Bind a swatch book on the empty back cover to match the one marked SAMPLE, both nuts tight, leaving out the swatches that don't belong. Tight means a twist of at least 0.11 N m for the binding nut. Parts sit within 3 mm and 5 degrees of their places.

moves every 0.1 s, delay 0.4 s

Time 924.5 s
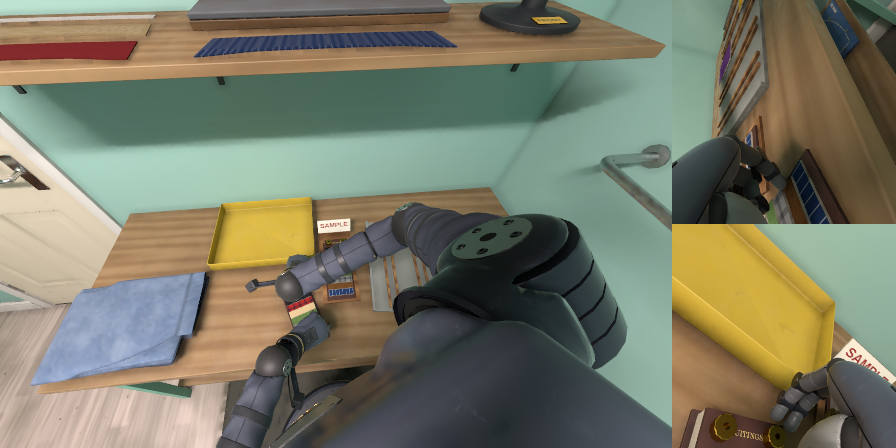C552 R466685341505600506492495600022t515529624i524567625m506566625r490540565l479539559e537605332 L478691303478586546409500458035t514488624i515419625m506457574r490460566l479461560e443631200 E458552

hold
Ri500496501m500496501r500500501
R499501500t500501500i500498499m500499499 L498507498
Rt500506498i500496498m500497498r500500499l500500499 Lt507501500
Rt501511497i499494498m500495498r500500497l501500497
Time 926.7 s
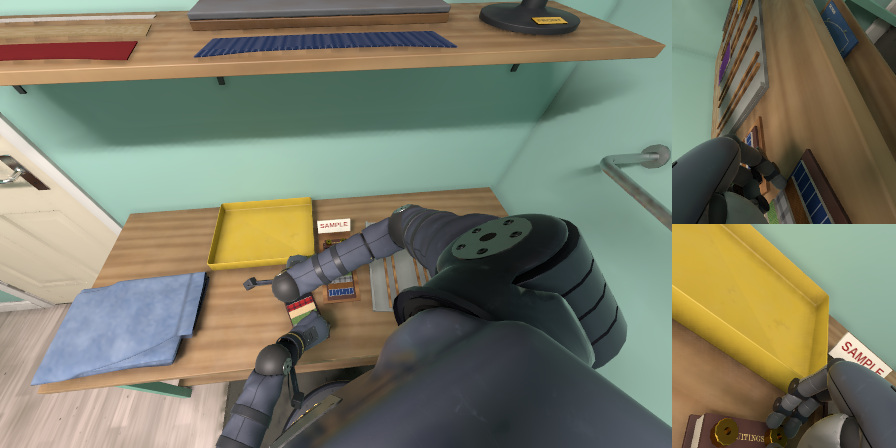C552 R465685341505600505500494600010t515534623i524559625m505560625r490541557l478541552e535606331 L478690303478586546409499458035t515488624i515419625m506457574r490460566l479461560e443631200 E458552

hold
Rt507521492r500501499
hold
R500500500500501500500t508522491m500486493 Lt507500501
R500500500500507500500
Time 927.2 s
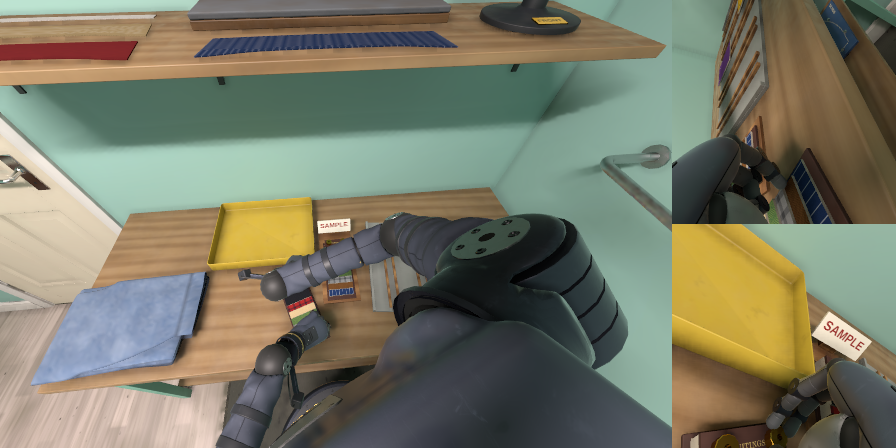C552 R465685341506600504522495597010t512534623i524558625m506561625r490542556l478542551e531609328 L478690303478586546409499458035t515488624i515419625m506457574r490460566l479461560e443631200 E458552

R500501500500513500500i497488496
R499501500500511500500t508523491
R499500500
hold
Ri496486494
R499500500500502500500
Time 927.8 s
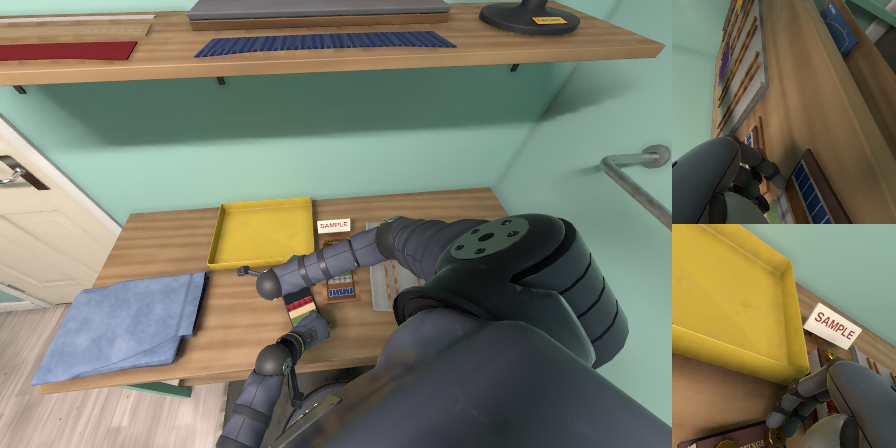C552 R466685341507600503533495594010t513535623i525559625m506560625r490543556l478542551e529610327 L478690303478586546409499458035t515488625i515419625m506457574r490460566l479461560e443631200 E458552

R499501500500508500500
R499501500500514500500e489502496
R499501500499511500500t509522491
hold
hold
R499500500500508500500
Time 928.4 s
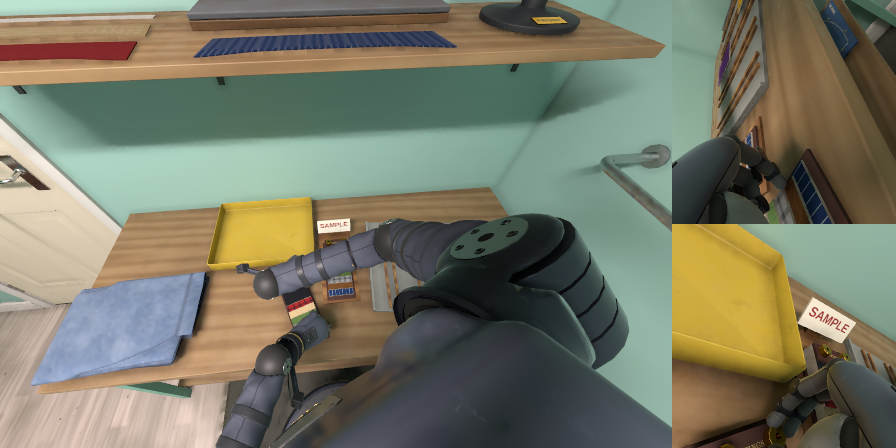C552 R465685341507600503539495592010t513535623i524560625m506560625r490543556l478542551e527611325 L478690303478586546409499458035t515488625i515419625m506457574r490460566l479461560e443631200 E458552

R498500500500514500500 Lt507499500
R498501500500511500500
hold
R499500500500501500500
hold
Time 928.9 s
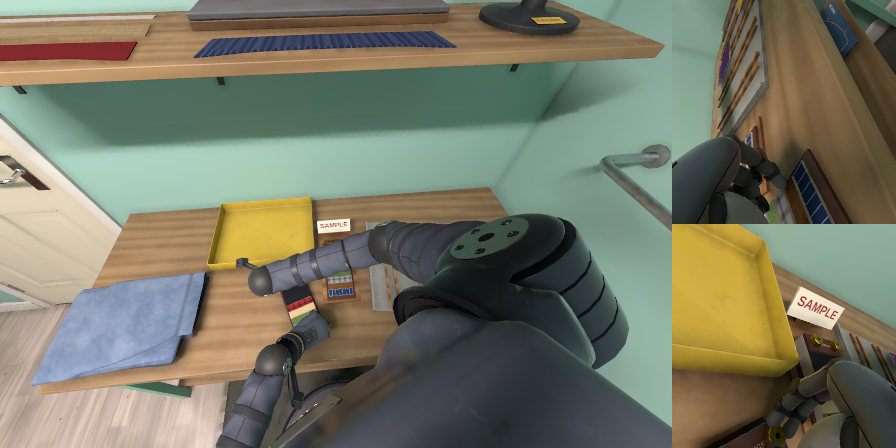C552 R465685341507600502551495586011t514535623i524560625m506559625r490543556l478542551e524611325 L477690303478586546409499458035t515488625i515419625m506457574r490460566l479461560e443631200 E458552

R499501500500501500500t509523491i497484494 Lt507499500
R499501500500507500500
R498500501500512500500
R498501501500510500500
hold
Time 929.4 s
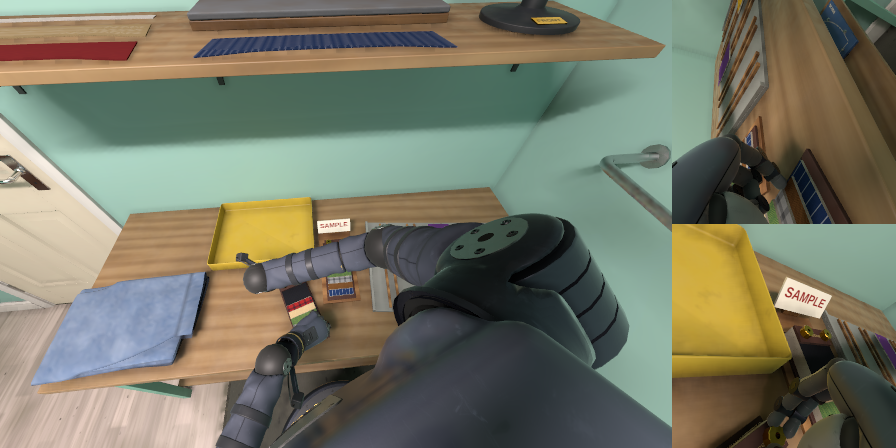C552 R465685341507600501560495580011t514535623i524560625m506559625r490543556l478542551e522612323 L478690303478586546409499458035t515488624i515419625m506457574r490460566l479461560e443631200 E458552

hold
Rt507518494i498488496m499490496
Rt502506499i499496499m500497499
Rt500499500i500501500m500501500
Rt500498500i499502500m501502500
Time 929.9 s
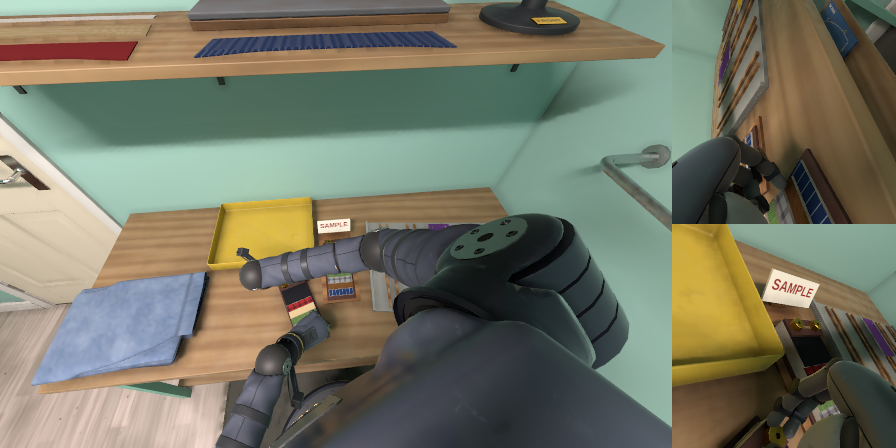C552 R465685341507600501569495572011t515534623i524560625m506559625r490543556l478542551e520613322 L478690304478586546409499458035t515488624i515419625m506457574r490460566l479461560e443631200 E458552

Rt501497500i499503500m500503500
Rt501495500i500505500m500504500r500500501l500500501 Lt506499501
Rt500494500i500505500m500506500r500499505l501499504 Lt500499500
Rt500494501r500498507l501499504 Lt498499500
Rr500498506l501499505 Lt498500500
Rr500499505l501499504 Lt499500500
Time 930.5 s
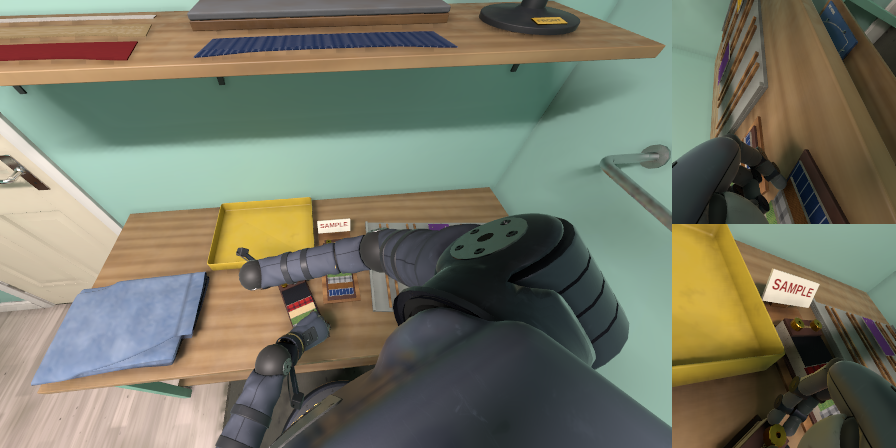C552 R465685341507600501569495572016t515532624i524564626m506562625r490543556l478542551e520613322 L478691303479586546409499458035t518488624i515419625m506457574r490460566l478461560e443631200 E458552

Rl501499503
Rr500500502l501499502
R500500500
Ri499499499 Lt503499501
hold
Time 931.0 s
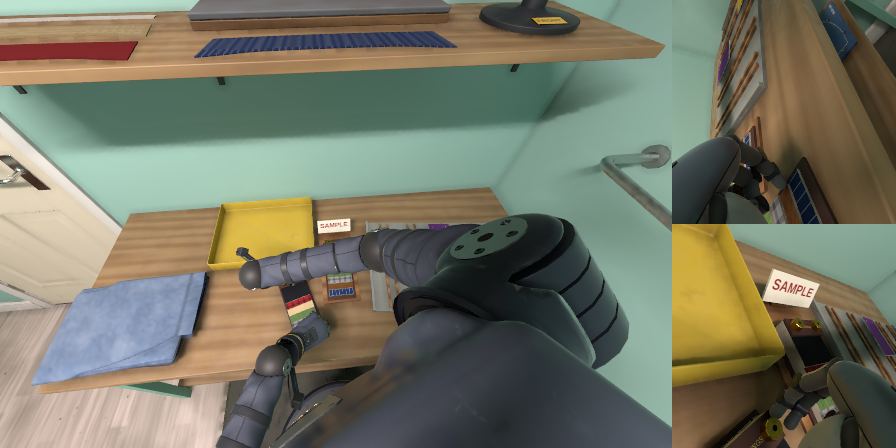C552 R465685341507600500569495572029t515525625i524569626m506568625r490540564l478540557e520613322 L478691303479587545409499458035t514488624i515419625m506457574r490460566l478461560e443631200 E458552

R500499501500499500500i499498499 Lt504498501
R499495501500493500500t500501500 Lt505498501
R499490501500486500500i500498500 Lt506498500
R500491500500482500500
R499494500500482500500i501500500 Lt507498500
R496498499500482500500i500501500e508493510
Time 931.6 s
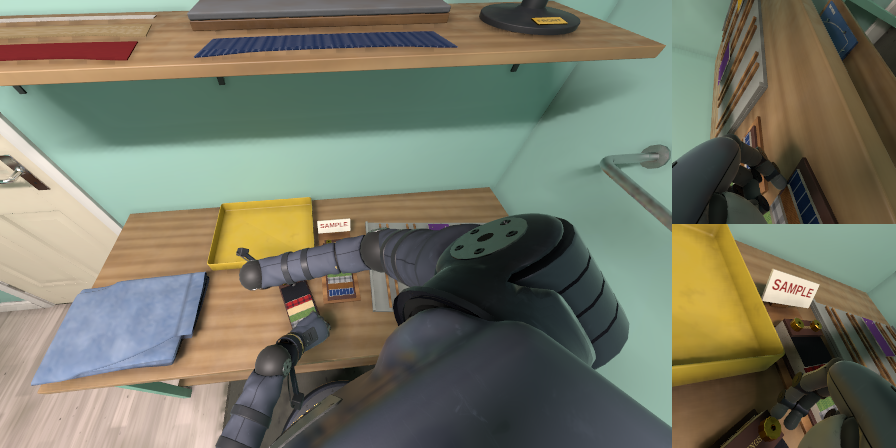C552 R465685341507600501568495573029t515525625i523569625m506568625r490540566l479539559e520613322 L478691303479586546409500458035t512488624i515419625m506457574r490460566l479461560e443631200 E458552

R493499499500482500500 Lt507498501
R491500498500482500500 Lt508498501
R489500498500482500500 Lt508497501
R487500498500482500500
R487501497499482500500
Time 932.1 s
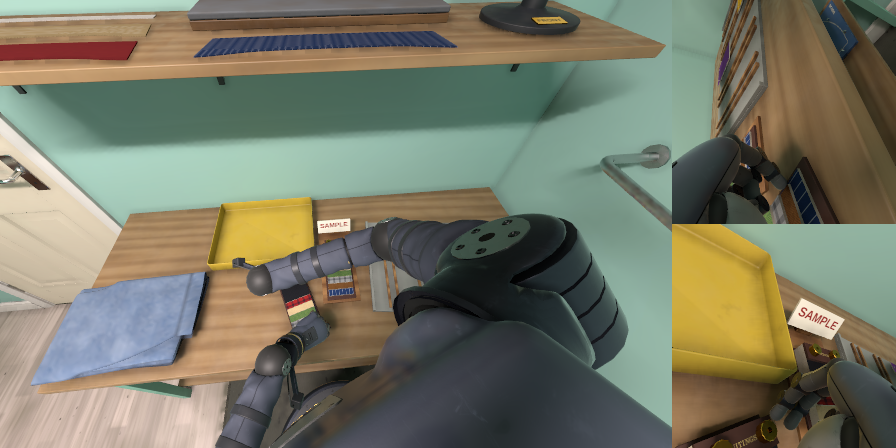C552 R464681341507600503541495591028t515525625i524568625m506568625r490540566l479539559e526610326 L477691303479586546409499458035t513488624i515419625m506457574r490460566l479461560e443631200 E458552

R487501497499482500500 Lt508497500
R488500497500483500500e500493507 Lt509497500
R490500498500483500500
R492501499500482500500
R495502499500482501500
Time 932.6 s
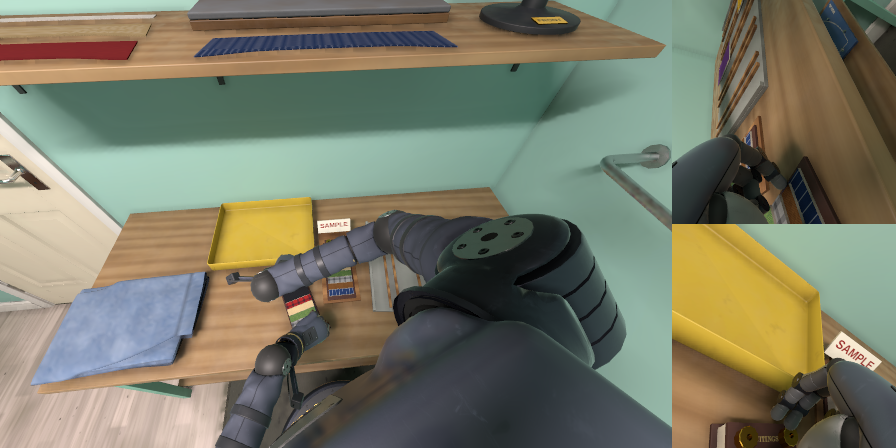C552 R458681339506600504509495600028t515525625i523568625m506568625r490540566l479539559e527607329 L477690303478586546409499458035t514488625i515419625m506457574r490460566l479461560e443631200 E458552

R498503499500483501500 Lt509498500
R500503501500490500500
hold
Lt510497500
R500500500500500500500
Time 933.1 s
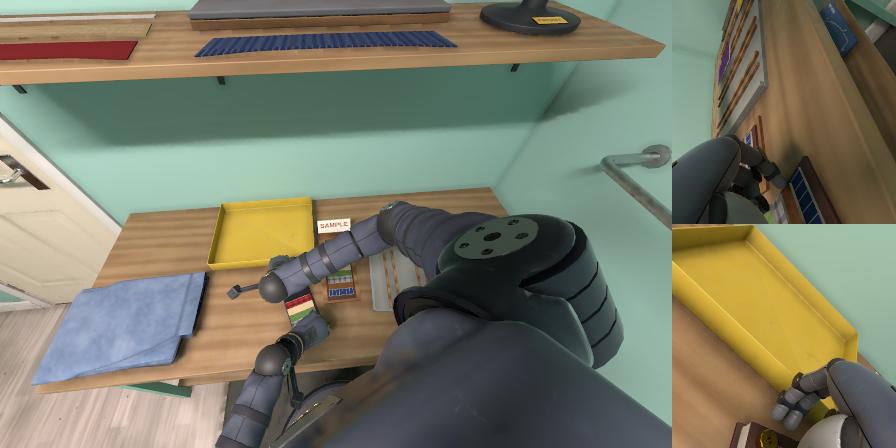C552 R454682338504600506476495597028t515525625i523568625m506568625r490540566l479539559e529604332 L477690303478586546409499458035t514488625i515419625m506457574r490460566l479461560e443631200 E458552

R500501500t500502499i500498500m500498500
R500504500t500506499i500499500 Lt510497500
R499507499t500502500i500498500
R499507499t500503500i500499500
R500505500t501507499i500497500m500496499r500500498l500500499
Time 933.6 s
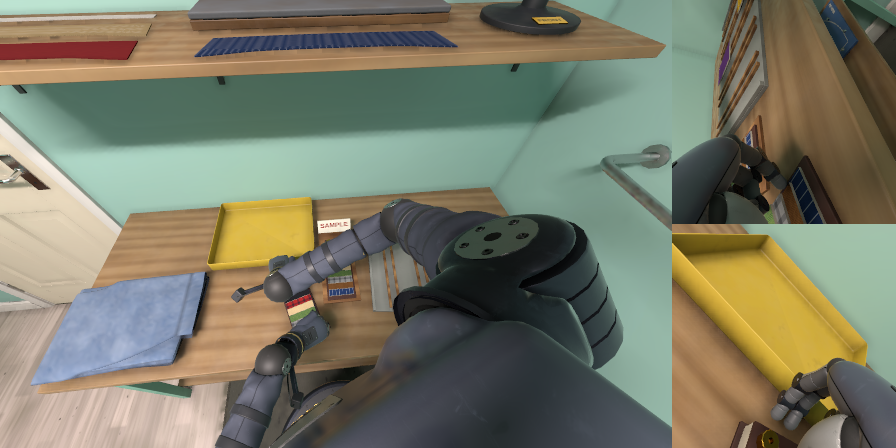C552 R454682338504600507470495595028t515525625i523568625m506568625r490540566l479539559e531603333 L477690304478586546409499459035t514488624i515419625m506457574r490460566l479461560e443631200 E458552

Rt500499500i500499500m500499500r500500501l500500501
R500501501l500500501
Rt499497500i500497500m500497500
Rt500499500m500496500
Ri500496500m500496500 Lt510496500
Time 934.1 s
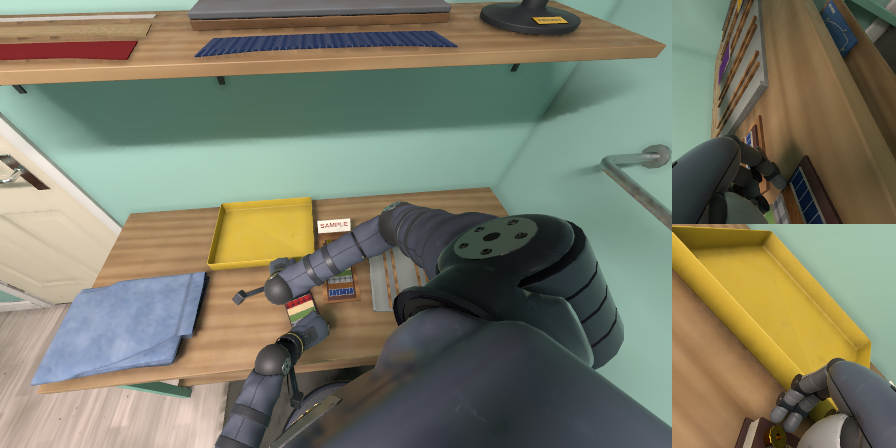C552 R454685338504600507471495595017t516532624i523565625m506564625r491540565l479539559e530604332 L477690304478586546409499459035t515488624i515419625m506457574r490460566l479461560e443631200 E458552

Rt500499500i500496500m500501500
Ri500496500m500501500
Rt500502500i500499500m500498500r500500499 Lt510496500
Rt501508499i499498499m500495499r500500498l500500498
Rt501512497i499495498m500493498r500500497l500500497
Rt501511497m500494497r500500497l501500497
Rt500508498m500494498r500500497l501501497
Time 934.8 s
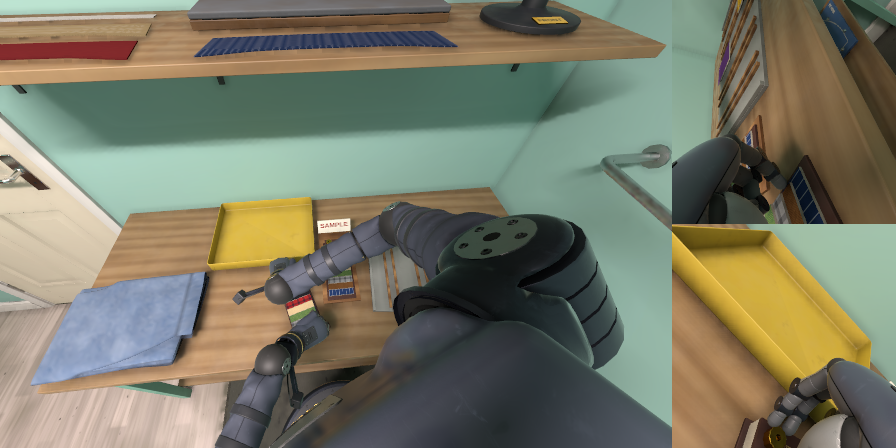C552 R454685338504600507471494595018t515529624i524561626m506563625r491540566l479539560e530604332 L477690304478586546409499459035t515488624i515419625m506457574r490460566l479461560e443631200 E458552

Rt500508498i499494499r500500497
Rr499500497l500500498
Ri499494498r499500497l500500498
hold
Rt501510497m499493497r500501497l500501498
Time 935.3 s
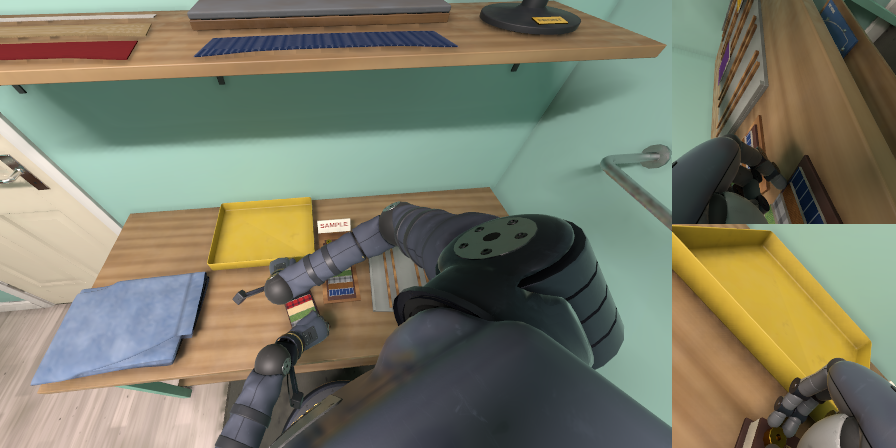C552 R454685338504600507471495595013t516533624i524561625m506560625r491540563l479540556e530604332 L477690304478586546409499459035t515488624i515419625m506457574r490460566l479461560e443631200 E458552

Rt501513496i499493498m499492497l500501498
Rt502521492i498489496m499488494
R500501500499502500500t502522491r500501499l500501499
R500501500499504500500t502523491i498487495m500487494l500501499
R500501500500507500500t502522492r500501499e494501498
R500501500500510500500r500501499
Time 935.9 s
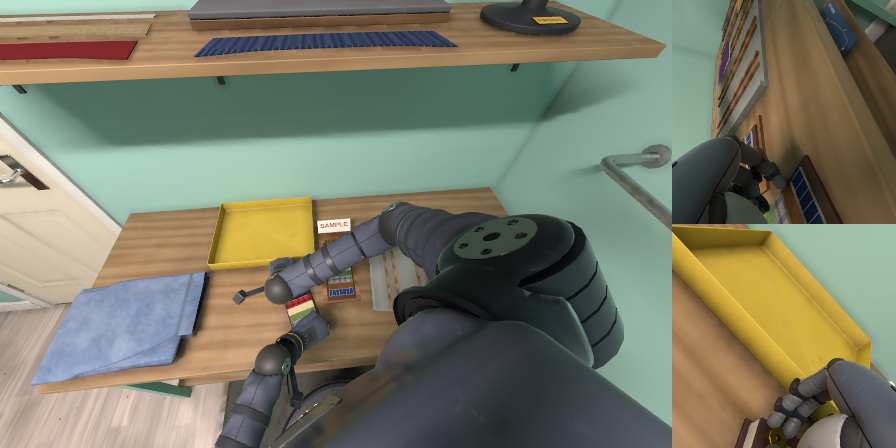C552 R454685338504600507471495595012t516533624i524560625m506560625r490541557l478541552e530604332 L477690304478586546409499459035t515488624i515419625m506457574r490460566l479461560e443631200 E458552

R499500500500513500500r500502499
R499500500500515500500
R500501499500515500500 Lt510496501
R500501499500510500500t505523491i498490496
hold
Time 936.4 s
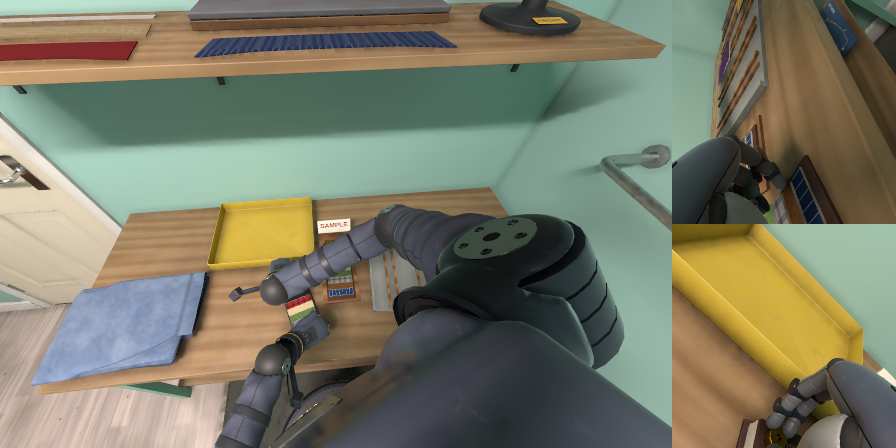C552 R453685338504600506482495598011t514534624i524559625m507560625r490542556l478542551e528605331 L477690304478586546409499459035t515488624i515419625m506457574r490460566l479461560e443631200 E458552

hold
R500501500500508499500
R500501500500514499500t507522491m499485493 Lt510496500
R500501500500511500500
Lt510496499
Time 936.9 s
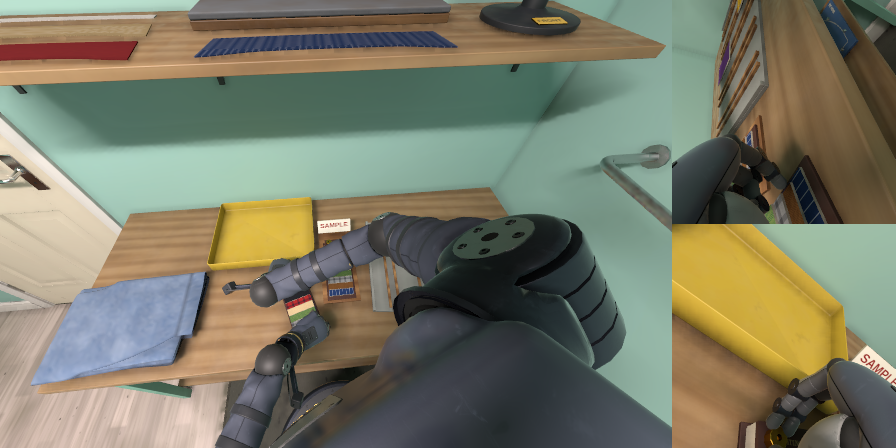C552 R453685338505600505499495600011t513534623i524558625m507561626r490543556l478542551e524608328 L477690304478586546409499458035t515488625i515419625m506457574r490460566l479461560e443631200 E458552

hold
Rt508523491i497489496
R500500499499501500500
R499500500499508500500t508524491m498484493
R499501500500514500500m498484492e488502494
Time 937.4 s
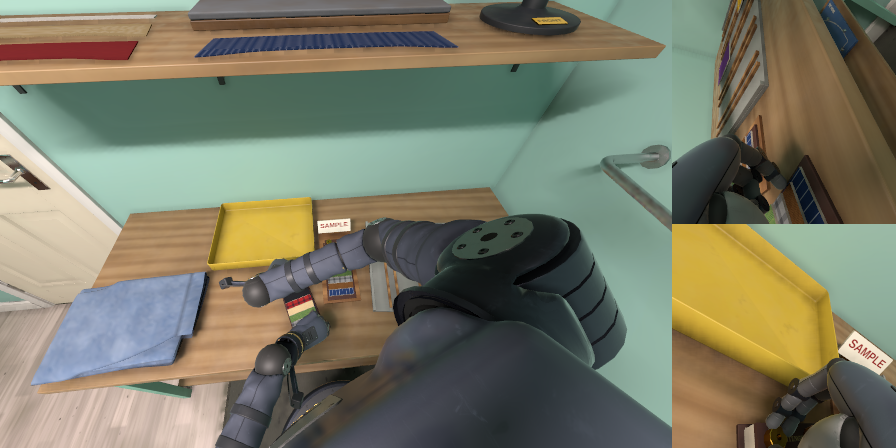C552 R453685338506600505513494599011t513534623i525558625m508561626r490543556l478542551e521610326 L477690304478586546409499458035t515488625i515419625m506457574r490460566l479461560e443631200 E458552

R499501499500511500500
Ri497488495 Lt510495500
hold
hold
R499501500500508500500
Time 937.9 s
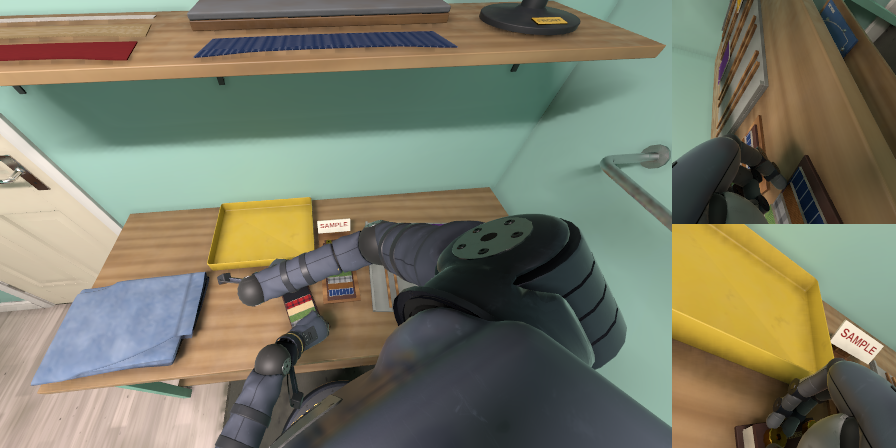C552 R453685338506600504525495597011t515534624i524559625m507561625r490543556l478542551e519610324 L477691304478586546409499459035t515488624i515419625m506457574r490460566l479461560e443631200 E458552

R499501500500514500500
R499500499500511500500
hold
Rt508523491i498488496
hold
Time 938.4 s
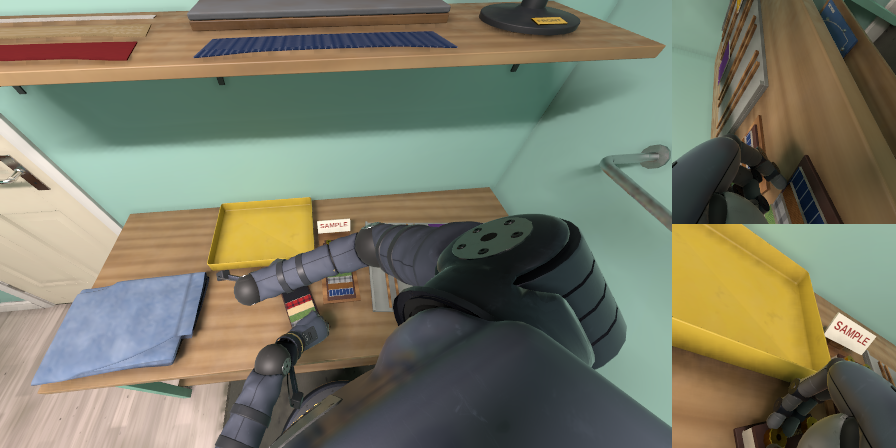C552 R453685338506600503534495594011t515534624i524559625m507560625r490543556l478542551e517611323 L477691304478586546409499459035t515488624i515419625m506457574r490460566l479461560e442631200 E458552

R499501500500502500500
R499501500500508500500 Lt509495501
R499501500500514500500
R499501500500511500500
hold
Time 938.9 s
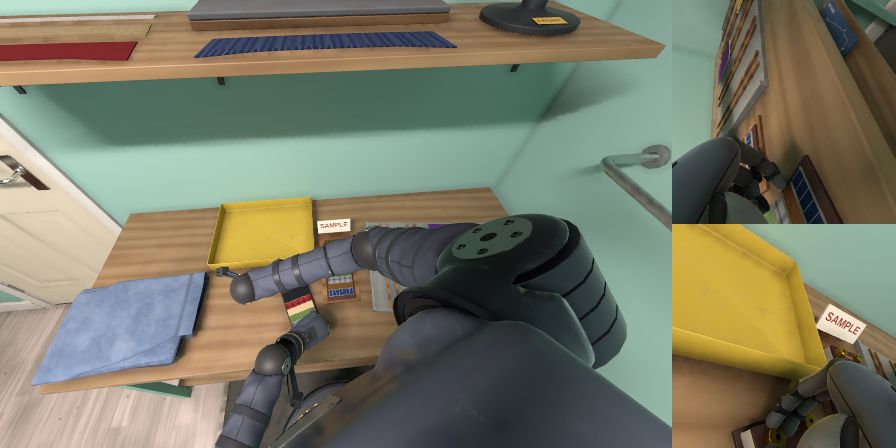C552 R453685338507600503540495592011t516534624i524559625m508560625r490543556l478542551e515612322 L477691304478586546409499459035t515488624i515419625m506457574r490460566l479461560e443631200 E458552

Rt501521491i497491496
Rt495515494m498483492
R500500499500500500500t491506497m498489495 Lt509495499
hold
Rt492507497i499492497m499489495
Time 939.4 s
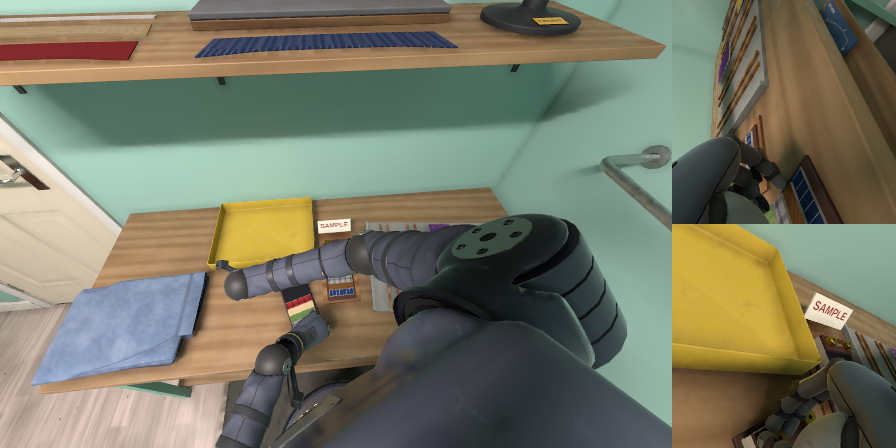C552 R453685338507600503552494585000t526544621i524555624m507560625r490543556l478542551e513612319 L478690303478586546409499458035t515488625i515419625m506457574r490460566l479461560e443631200 E458552

hold
Rt495507497
R500500496t494502500i500496499m499493497r499499502l501499501
R500500495499500500500t492489503i501506501m499502499r500498504l501498503 Lt508495500
R500500495t490477505i501514502m500510500r500497508l501497506
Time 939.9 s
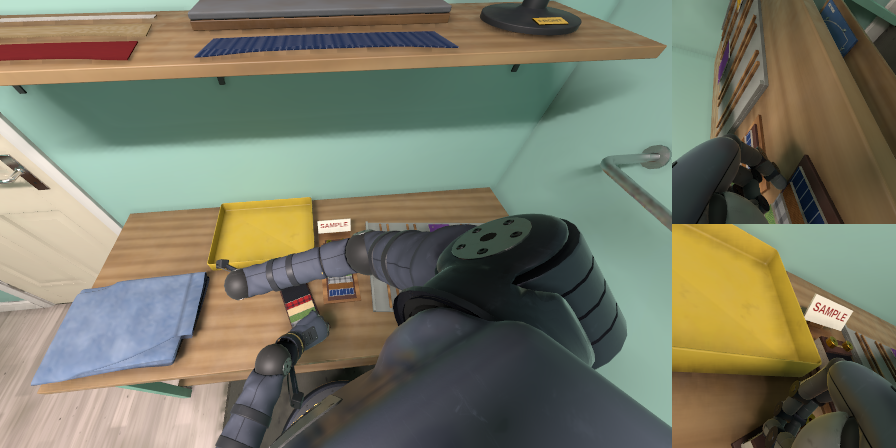C552 R453685339507600503553494585000t526549618i522554623m507557624r490543556l478542551e512612319 L477690303478586546409499458035t516488624i515419625m506457574r490460566l479461560e443631200 E458552

Rt490474505i501516502m500511500r500499505l501498506
Rt488473505m500509501l500499504
Rt492485502i500504501m499504501r500500502l500500503
Rt497498501m500501501r500500502
R500500501t500504500i500499500m500499500r500500502
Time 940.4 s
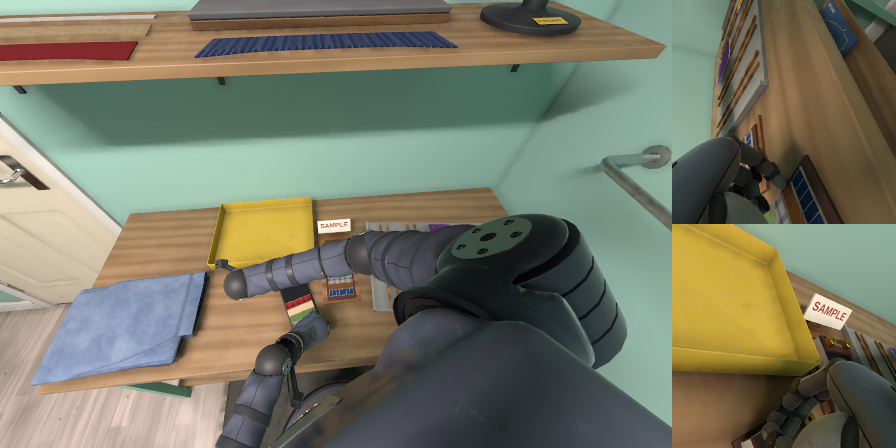C552 R453685338506600502553495585009t524539621i523563625m507563624r490540562l479539556e512612319 L477691303478586546409499458035t515488624i515419625m506457574r490460566l479461560e443631200 E458552

Rt502505500r500500502
R500499500499499500500t501504500i500498499 Lt508495501
R500497501499494499500t501502500
R500496501500488500500
R501496501500484500500
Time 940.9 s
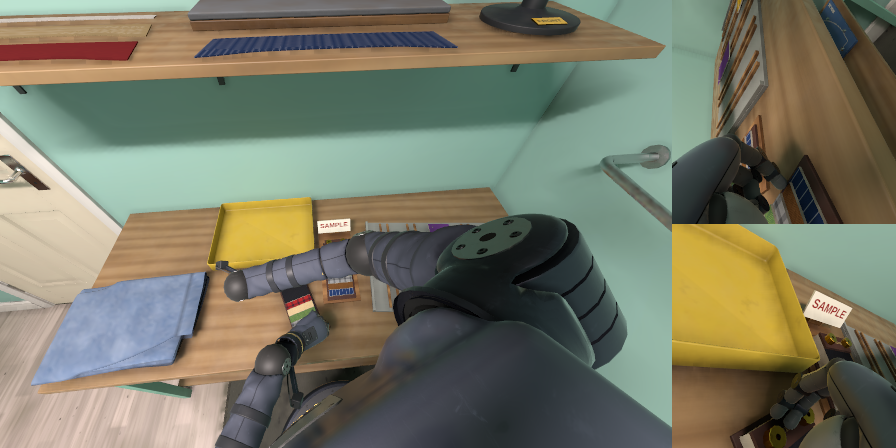C552 R453685338507600502553495585031t514523624i524569626m506569625r490541565l479539560e512613319 L477691304478586546409499458035t515488624i515419625m506457574r490460566l479461560e443631200 E458552

R500497500500483500500
R500497501500483500500
R500499500500483500500
R500500500500483500500 Lt508495499
R500500500500483500500e512492511
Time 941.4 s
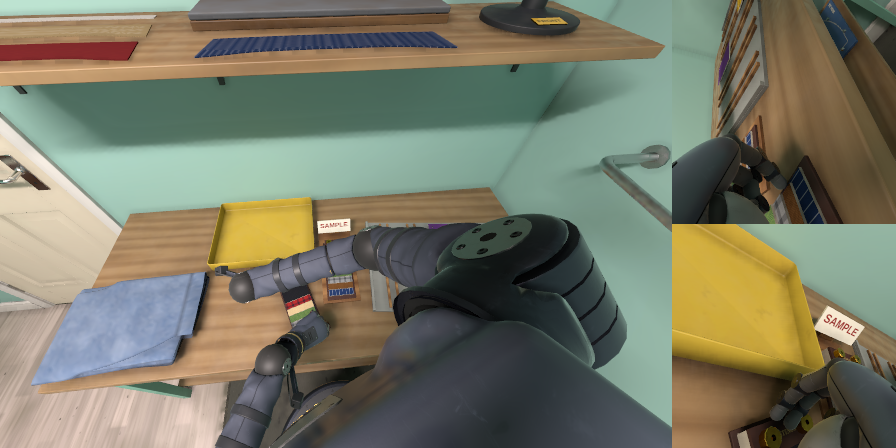C552 R453683338507600503536495593028t515525624i524568625m506568625r490541566l479539560e516612322 L477690304478586546409499458035t515488625i515419625m506457574r490460566l479461560e443631200 E458552

R501500501500483500500
R501500501500484500500
R500500501499489501500
Lt508496500
R500501500
